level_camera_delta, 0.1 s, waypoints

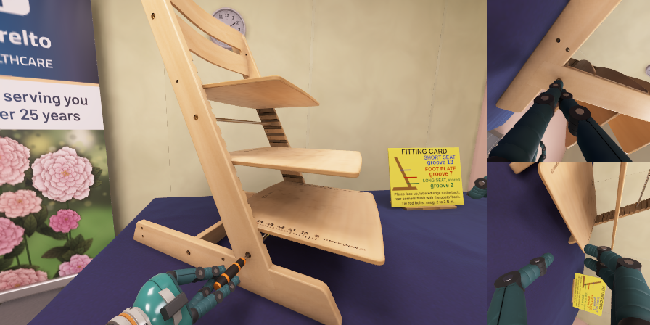R 389 121 292, -25 49 83, -16 -87 47, 46, tips 0 -32 145, 12 31 147, -12 31 146. L -54 251 343, 51 5 86, -53 -77 36, 0, tips 0 -12 148, 12 -17 157, -12 -40 157. Base. Head 0 9. Camera 361, 0 15 99, 100 0 0

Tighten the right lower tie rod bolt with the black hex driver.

R500501500500500500501t500501500i500501500m500500500 L500500502499501499500t500456455i500506499m500567481 B500500500 E499499
